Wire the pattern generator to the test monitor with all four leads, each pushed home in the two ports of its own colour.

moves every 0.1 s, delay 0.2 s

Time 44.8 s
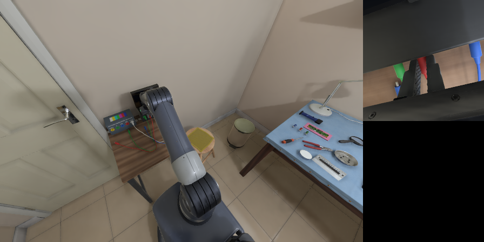C547 R436677426487597522585499553012e477578349

hold
R492500513
R491500514505500503500
hold
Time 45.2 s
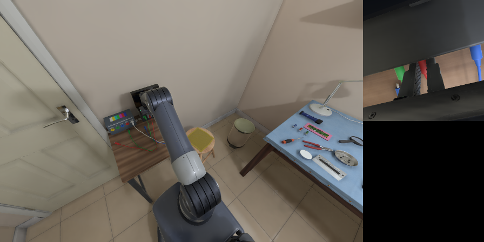C547 R435677427486597522585500553012e477579349

hold
R494500510504500502500
R496500506503500501500
R499499502502500501500
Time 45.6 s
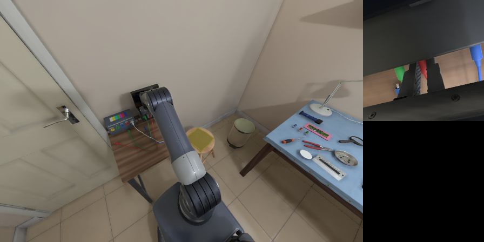C547 R435677427486597522585500553012e477579349

R501499499501500501500
R501499499500500500500
hold
hold
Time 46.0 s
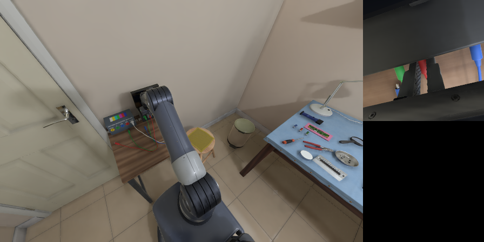C548 R436677425486596523585500553012e478577347

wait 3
R502499498
hold
hold
R502499498500500500512
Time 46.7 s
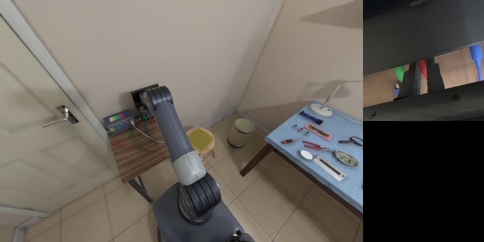C548 R436677425486596523585500553012e478577347

hold
hold
hold
R501496498
R502488496
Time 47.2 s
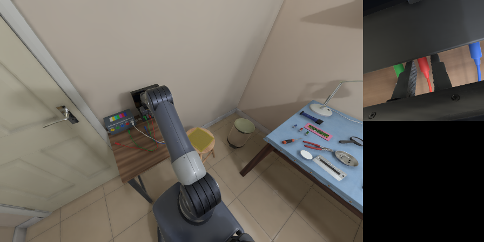C548 R436677425486596523585500553024e478577347

R500483493
R494485489500501500500
R486490484
R478495478500502500500
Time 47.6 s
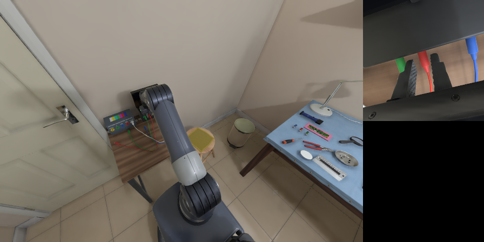C548 R437673424486596523585500553024e478574345

R471499472500503500500
R465499467500503500500
R463499465500503500500
R463500464499503500500
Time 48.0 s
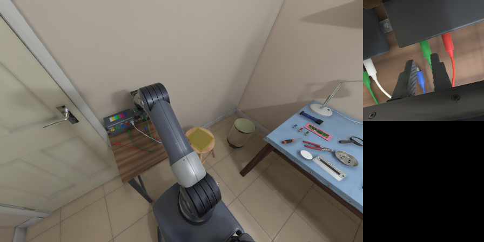C548 R429670416487596523586500551024e474570340

R464502466
R467505469500502500500
R474508475
R482510483
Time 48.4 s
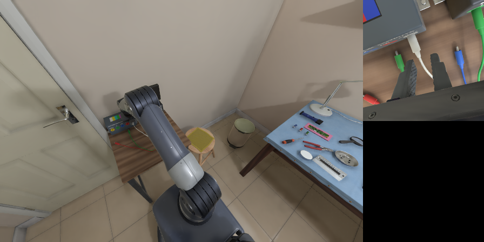C548 R410671400488597523588500547024e465569332

R491508491500500501500
R498503496
hold
hold
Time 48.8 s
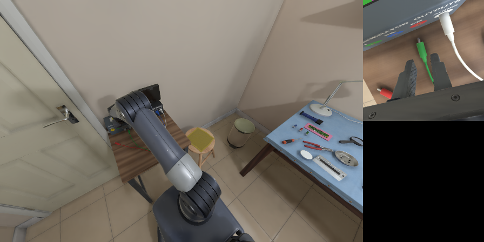C548 R402675392488596524589500546024e460572329

hold
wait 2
R500499501
hold
R501499500
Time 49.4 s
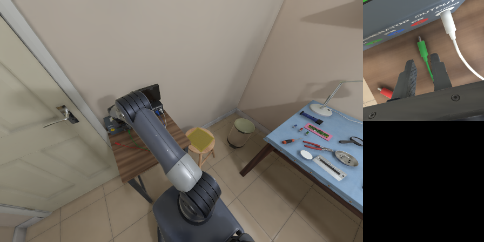C548 R402675392488596524589500546024e459571329

hold
hold
R500507501
R499516503
R498523505500501500500
